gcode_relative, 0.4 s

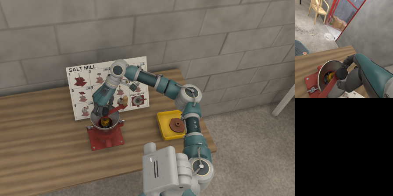R 570 -106 1007, 0 1 -100, -20 98 1, 46, tips 15 16 124, 23 77 125, 6 77 125, -10 40 66, -21 39 59. Base. Camera -87 302 2153, 42 -43 -80, -61 -78 10

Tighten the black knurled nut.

G91 G1 X0.1 Y0.7 Z0.4 A0.1 B-0.3 C33.1 S33.9
M100 (thumb) -0.1 4.5 0.0
M100 (index) 0.0 -6.2 0.0
M100 (middle) 0.0 -7.1 0.0
